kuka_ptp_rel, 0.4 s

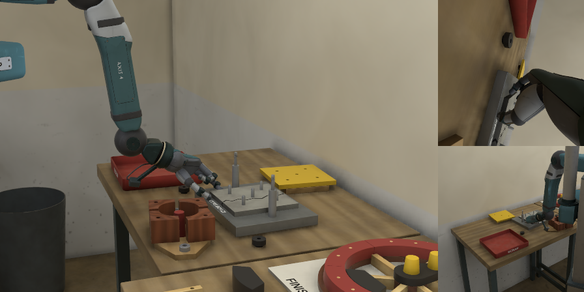R joints -58 82 91 -54 -65, 405 511 887, 77 20 -60, -25 97 0, 31, tips 14 15 124, 15 78 125, 6 44 74. Torso joints 876. Base. Camera 1360 -546 1361, -64 73 -24, 75 66 0

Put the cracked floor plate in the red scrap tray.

PTP_REL {A1 0.02, A2 -0.03, A3 -0.04, A4 0.08, A5 -0.01}
GRIP(14.4)
SET_thumb({thumb_x 0.8, thumb_y 12.1, thumb_z 0.0})
SET_index({index_x -0.4, index_y -8.5, index_z -0.3})
